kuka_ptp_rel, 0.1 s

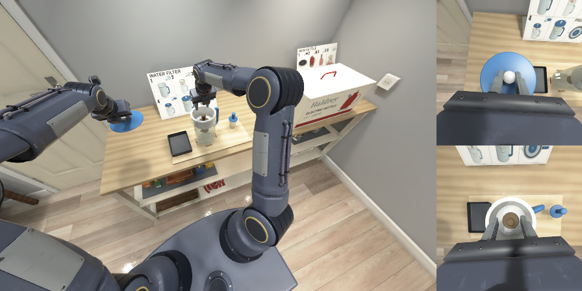R joints -12 33 -10 73 -19 54 10, 625 -228 254, 37 -1 -93, -2 -100 0, 48. L joints -24 30 -9 79 -25 42 17, 633 114 307, 58 -9 -81, -15 -99 0, 25. Torso joints 489. Camera 41 -33 715, 55 -27 -79, -44 -90 0

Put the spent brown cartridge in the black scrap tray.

R: PTP_REL {A1 0.35, A2 0.35, A3 -0.14, A4 1.32, A5 -0.11, A6 -1.74, A7 0.17}
L: GRIP(0.0)
